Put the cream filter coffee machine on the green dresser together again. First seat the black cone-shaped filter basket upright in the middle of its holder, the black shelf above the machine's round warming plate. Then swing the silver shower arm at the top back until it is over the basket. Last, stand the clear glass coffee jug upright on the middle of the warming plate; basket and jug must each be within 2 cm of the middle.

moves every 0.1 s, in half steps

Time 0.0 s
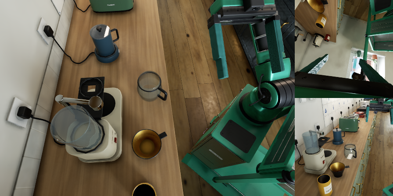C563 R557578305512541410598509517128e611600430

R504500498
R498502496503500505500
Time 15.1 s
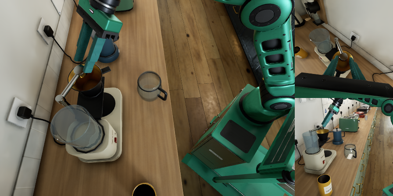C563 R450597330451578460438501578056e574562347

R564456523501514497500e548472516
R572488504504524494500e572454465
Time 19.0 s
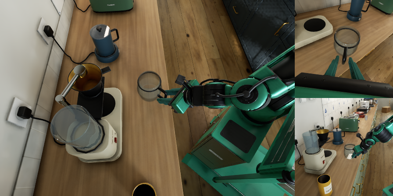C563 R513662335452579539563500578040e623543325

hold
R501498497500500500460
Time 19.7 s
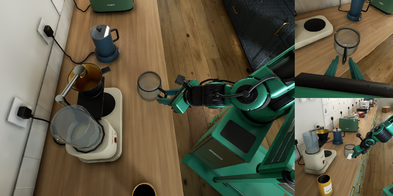C563 R513662335452579539563500578040e623543325

hold
hold
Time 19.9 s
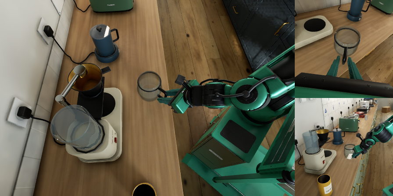C563 R513662335452579539563500578017e623543325

hold
hold
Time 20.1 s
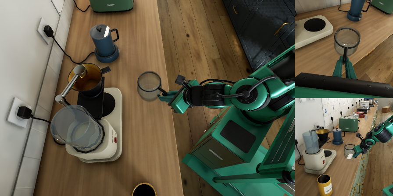C563 R513662335452579539563500578012e623543325

hold
hold
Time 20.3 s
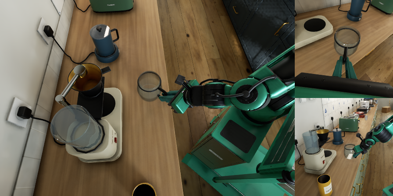C563 R513662335452579539563500578012e623543325

R504478498
R501458497500498500500
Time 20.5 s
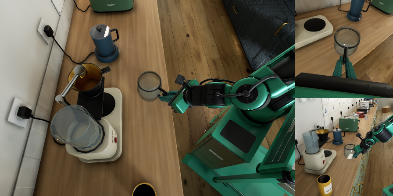C563 R513661335452579539563500578012e624542326

R495438496500492500500
R488432495502484499500
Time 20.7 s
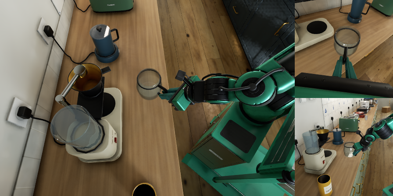C563 R512655334452580537561500579012e628542328

R483450493500476500500
R478480491500472500500
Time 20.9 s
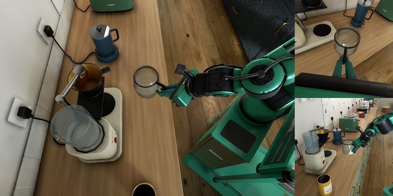C563 R510649334450580532553500585012e632542331

R478494491500470500500
R478496491500470500500
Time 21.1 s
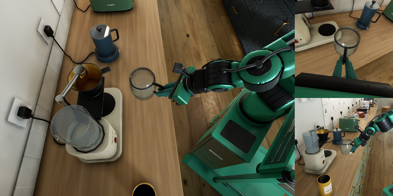C563 R508649333447581526543500590012e633541332

R478496491500468500500
R477496490501468502500
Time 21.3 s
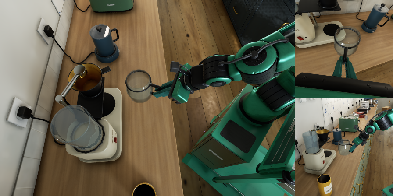C563 R505649332445581519532500595012e634541333

R478496491500468504500
R478496491500468504500
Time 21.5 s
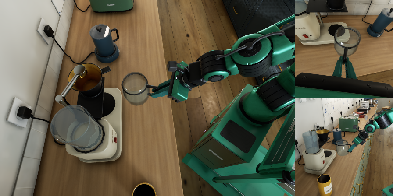C563 R502649331442581512519500598012e634541334

R480496492500472504500
R480496492500474504500
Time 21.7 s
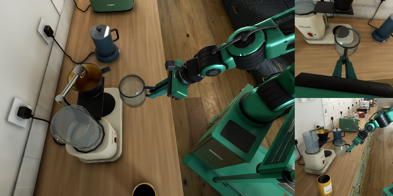C563 R500649331440580505508500600012e634541334

R486496494500480504500
R491496496500488504500
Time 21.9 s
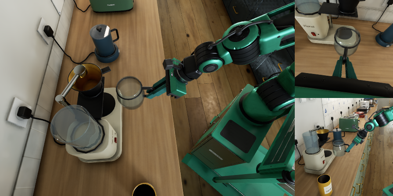C563 R498649330439580500500500600012e633541334

R497496495502494504500
hold
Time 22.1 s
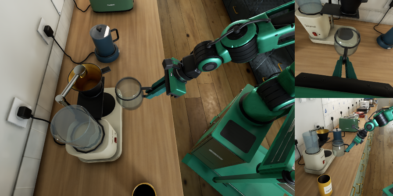C563 R497649330439579498497500600012e633542334

hold
hold
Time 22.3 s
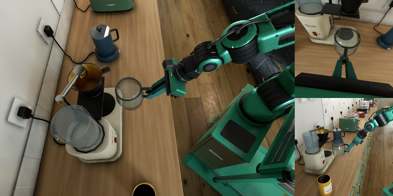C563 R497649330439579499497500600012e633542334

R482496496499498503500
R461496495
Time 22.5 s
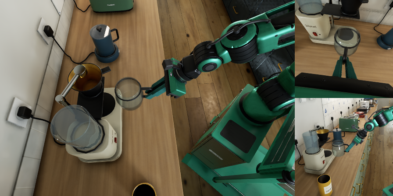C563 R496648330438579498496500600012e631542334

R447498493
R439496491
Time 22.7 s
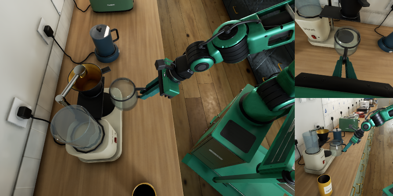C563 R490649329439579498496500600012e626542332

R435496491e412514473
R437496492
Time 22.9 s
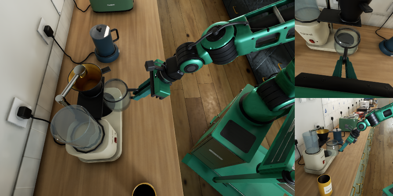C563 R482649329439579498496500600012e619543330

R436494490
R439496495
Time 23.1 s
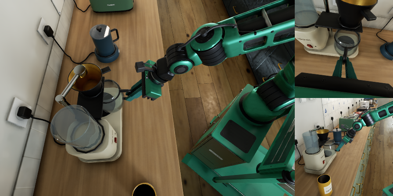C563 R475648328439579498496500600012e613545327

R444502493
R453506492
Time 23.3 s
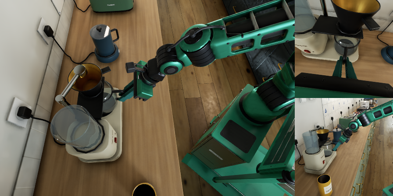C563 R468649327439579498496500600012e606546326

R473508496
R491510496
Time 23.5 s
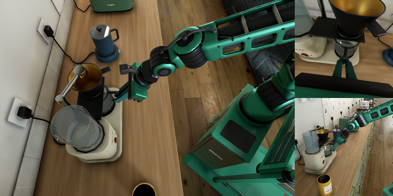C563 R465651327439579498496500600012e603547325

R501506497499500503500
R504500498499500503500
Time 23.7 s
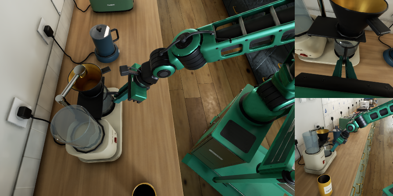C563 R464651327438578497496500600012e603548325

hold
hold
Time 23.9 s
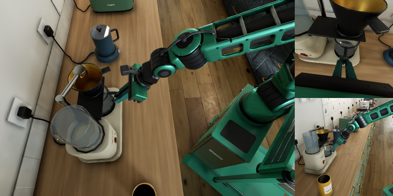C563 R465651327438578497496500600012e603547325

R501500497499500498528
hold
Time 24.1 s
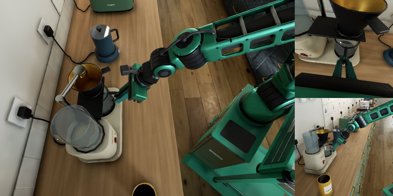C563 R465651327438578497496501600012e603548325

R501500497500500500500
hold
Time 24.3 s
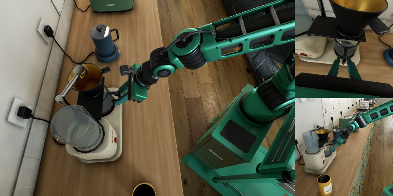C563 R465652327438578497496500600040e602548325

hold
hold
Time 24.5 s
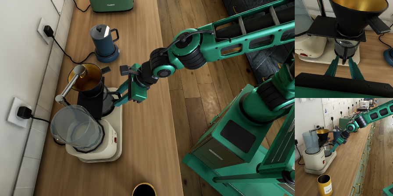C563 R464652327438578497496501600040e602548325

R508492498
R517480498
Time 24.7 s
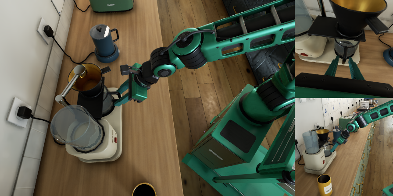C563 R465651327438578497496501600040e603547325

R529464499500500500505
R540452500
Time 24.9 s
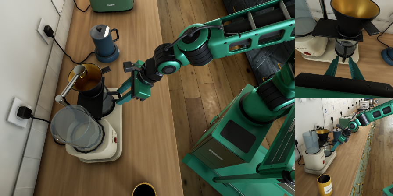C563 R469646327438578497496501600040e607546326

R556444500500500500540
R565442500500500500540
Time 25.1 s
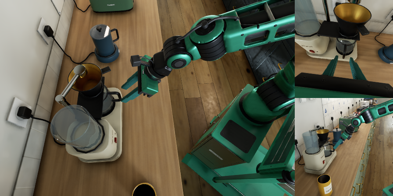C563 R475640327438578497496501600063e614544328

R567446499502500499540
R564452501502500499537
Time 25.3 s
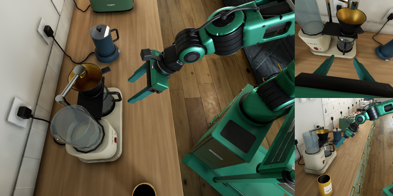C563 R482634328438578497496500600080e623542331

R551464499500500500540
R538474499500500500540
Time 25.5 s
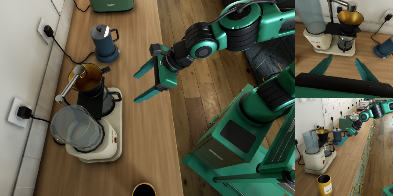C563 R487631328437578497496501600109e630542334

R521488498501500497534
R510494497
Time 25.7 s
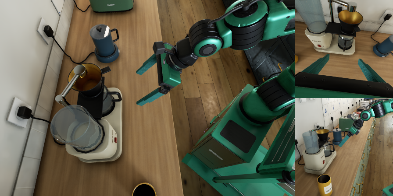C563 R489630328438579497496500600120e633541334

R501498497500500500500
R501498497
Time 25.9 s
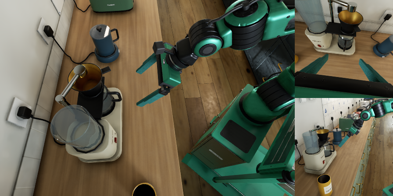C563 R489630328438578497496500600128e633541334

hold
hold
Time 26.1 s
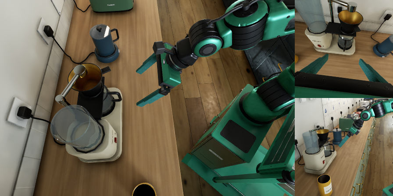C563 R489630328438578497496500600128e633541334

hold
hold
hold
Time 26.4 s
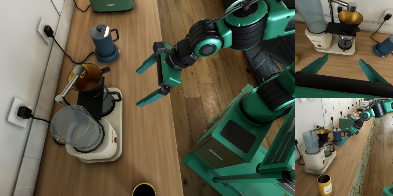C563 R489630328438578497496500600128e633541334

hold
hold
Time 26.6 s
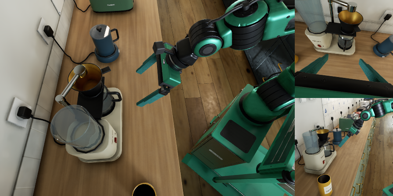C563 R489630328438578497496500600128e633541334

hold
hold
hold
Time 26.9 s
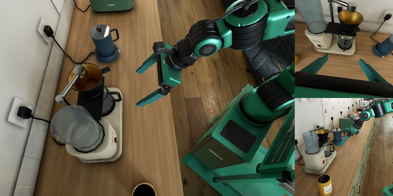C563 R489630328438578497496500600128e633541334

hold
hold
